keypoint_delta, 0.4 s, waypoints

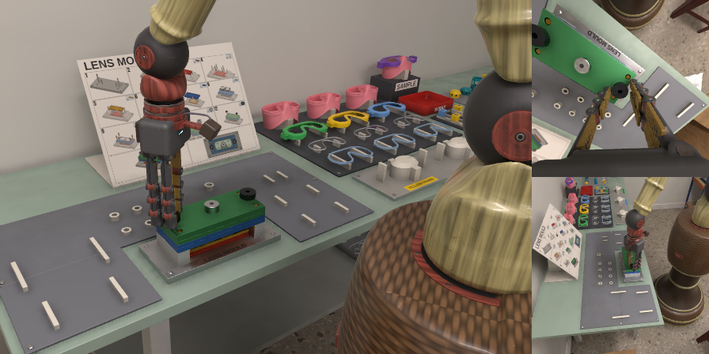R -149 469 773, 0 100 0, -27 0 -96, 39. Base. Camera 573, 2 46 89, 100 -4 0

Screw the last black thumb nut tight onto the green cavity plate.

R500499499450501492550501509 B500500500
